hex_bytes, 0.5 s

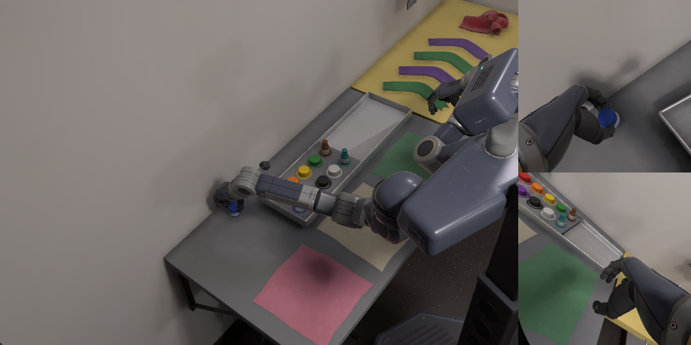R 469 1227 1377, 0 100 0, -79 0 62, 46, tips 15 16 124, 24 77 125, 7 77 125, -10 40 66, -22 39 59. L -231 1370 1166, 0 100 0, 76 0 -65, 31, tips 15 -23 124, 24 -69 126, 6 -70 125, -10 -40 62, -21 -40 56. Base. Camera 2207, -8 72 69, 99 11 0

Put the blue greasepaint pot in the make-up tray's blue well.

80080080080080080083D8008008008008008008008008008008008008008008008067FC7A7800800800D4C80C7F88028008008008008008008027F67D27F67EF7CF800800800
